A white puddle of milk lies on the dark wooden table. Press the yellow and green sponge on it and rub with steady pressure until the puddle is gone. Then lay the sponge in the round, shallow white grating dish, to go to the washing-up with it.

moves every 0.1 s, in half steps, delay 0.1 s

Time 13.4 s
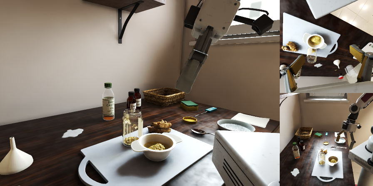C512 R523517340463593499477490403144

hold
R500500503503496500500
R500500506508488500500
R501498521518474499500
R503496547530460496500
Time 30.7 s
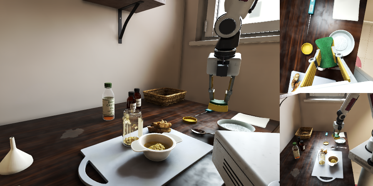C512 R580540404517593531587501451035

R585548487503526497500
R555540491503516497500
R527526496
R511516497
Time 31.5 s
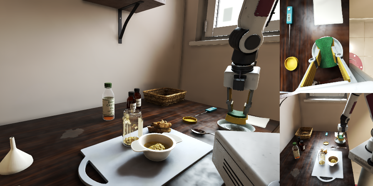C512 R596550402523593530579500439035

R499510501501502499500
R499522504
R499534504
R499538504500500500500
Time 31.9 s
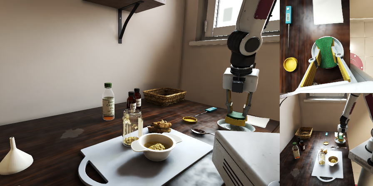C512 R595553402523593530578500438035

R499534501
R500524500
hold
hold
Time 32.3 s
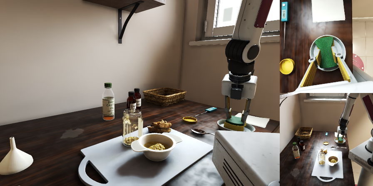C512 R595558403523593530578500438035

R500502500
hold
hold
R500502500500500500540
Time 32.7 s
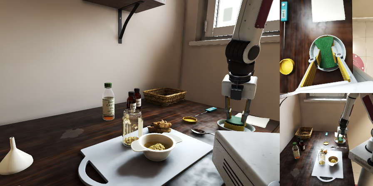C512 R595558403523593530578500438035

R500502500500500500540
R500502500499500501540
R500500500499500501540
R500500500500500500532
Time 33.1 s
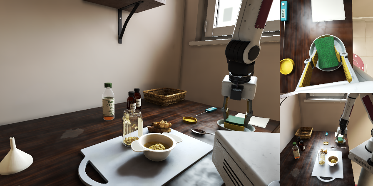C512 R595558403523593529578500438068

hold
R500500500
hold
R500496500
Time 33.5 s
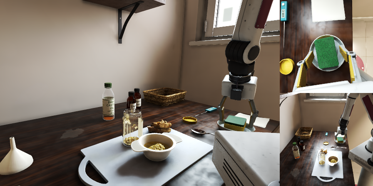C512 R595558403523593530578500438088

R500488500
R500474500
R499458499
R496446496
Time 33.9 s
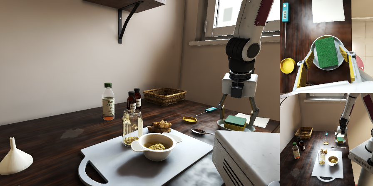C512 R595555403523593530578500438088

R493438490
R489432486
R486424483
R481418477
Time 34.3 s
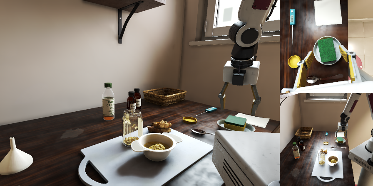C512 R594544401523592530578500438088

R478412471
R477422470
R481440474497500500500
R488466484
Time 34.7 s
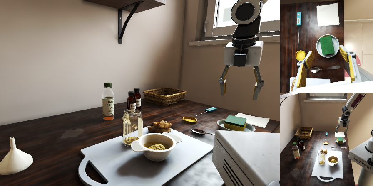C512 R590529396523592530579501438088

R495484491
hold
hold
hold
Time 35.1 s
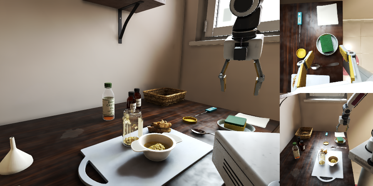C512 R589526394523593529579500438088

hold
hold
hold
hold
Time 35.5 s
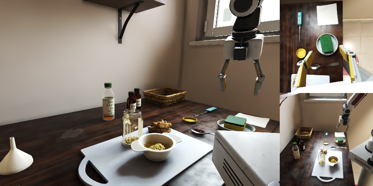C512 R589526394523593529579500438088

hold
hold
hold
hold
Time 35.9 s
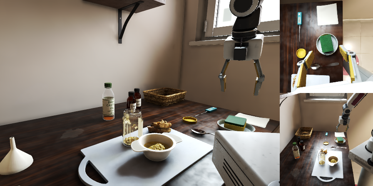C512 R589526394523593529579500438088

hold
hold
hold
hold
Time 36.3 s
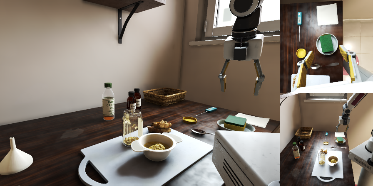C512 R589526394523593529579500438088

done
